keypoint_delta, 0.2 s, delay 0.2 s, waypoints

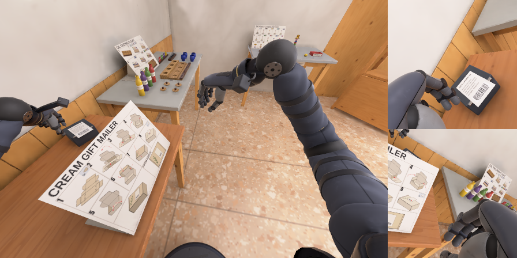R 43 263 381, -18 97 14, -77 -22 60, 13, tips 15 33 124, 21 61 126, 4 61 126, -12 61 121, -27 64 109. L -540 391 409, -10 99 13, 57 17 -81, 37, tips 15 -20 125, 24 -72 126, 6 -72 125, -10 -40 67, -21 -39 60. Base. Head -8 44. Camera 1379, 0 70 72, 100 0 0

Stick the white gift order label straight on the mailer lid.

R501500500503502497497500503t500500500i500500500m500500500r500500500l500501500 L505553462472496538484484518t501494499i500504500m500503500r500499499l499501501
